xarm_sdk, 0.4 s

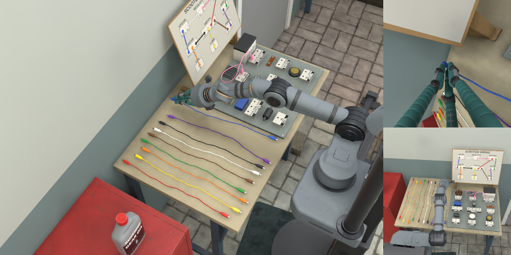R 809 -102 53, 81 4 -59, -29 -85 -44, 10. Base. Camera 2 911 1653, 34 -46 -82, -85 -52 -6
arm.set_servo_cartesian([809.1, -101.9, 53.4, -143.1, -42.4, -45.5])
arm.set_gripper_position(66)
base.move(0.0, 0.0, 0.0)

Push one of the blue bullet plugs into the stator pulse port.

arm.set_servo_cartesian([788.5, 6.6, 94.0, -135.8, -24.2, -58.4])
arm.set_gripper_position(59)
base.move(0.0, -0.1, 0.0)
